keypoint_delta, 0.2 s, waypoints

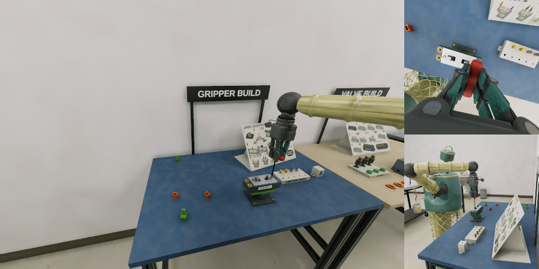R 337 323 524, -1 100 -1, 98 1 21, 19. Base. Camera 559, 0 39 92, 100 0 0

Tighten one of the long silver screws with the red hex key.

R499500500519500504482499496 B500500500
